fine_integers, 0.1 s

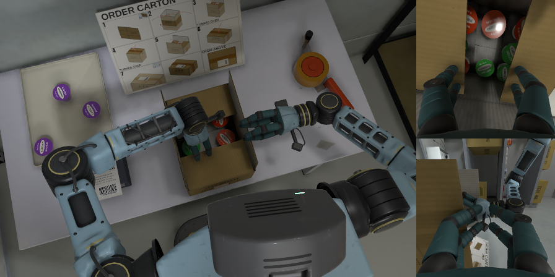R 336 -118 256, 6 100 -3, 0 3 100, 9, tips 19 -13 131, 19 13 131, -19 13 131, -19 -13 131. L 390 11 134, 0 -1 -100, -99 -12 0, 97, tips 18 58 133, 19 -56 134, -19 -56 133, -19 57 133. Base. Camera 94 69 1250, 24 -8 -97, -32 -95 0
33635,-11843,25577,703,22220,21587,927,1869,-1260,13083,1857,1287,13100,-1857,1277,13130,-1857,-1256,13090,39049,1121,13399,23455,-20835,132,9707,1825,5761,13327,1857,-5565,13363,-1857,-5618,13338,-1857,5677,13329,0,0,0

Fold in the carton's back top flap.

33828,-9130,24175,694,22794,20973,1061,1899,-1412,13090,1857,1301,13141,-1857,1297,13138,-1857,-1296,13101,38942,1132,13190,23437,-20831,116,8344,1825,5361,13327,1857,-4765,13463,-1857,-4718,13438,-1857,4777,13429,-1,-10,3
